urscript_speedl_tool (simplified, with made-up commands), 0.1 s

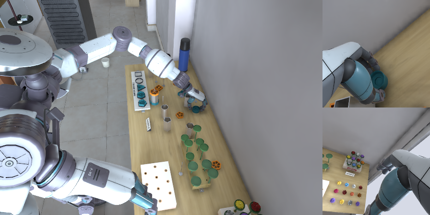R -93 485 177, 0 100 0, 99 0 -12, 119, tips 21 -14 152, 30 130 154, 6 130 155. L 244 1060 1012, 0 100 0, -100 0 3, 53, tips 21 -21 153, 34 -95 155, 9 -94 154. Base. Camera 1931, 0 72 69, 100 0 0

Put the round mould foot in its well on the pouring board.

right: speedl(in_tool([0.000, 0.000, 0.000, 0.00, 0.00, 0.00]), a=5)
right: rq_move(0)
right: set_thumb([0.000, 0.000, 0.000])
right: set_index([0.000, 0.000, 0.000])
right: set_middle([0.000, 0.000, 0.000])
left: speedl(in_tool([0.000, 0.000, -0.006, 0.00, 0.00, 0.00]), a=5)
left: rq_move(157)
left: set_thumb([0.001, -0.016, 0.000])
left: set_index([0.000, 0.017, 0.000])
left: set_middle([0.005, 0.017, 0.000])
set_base([0.000, 0.000, 0.00])
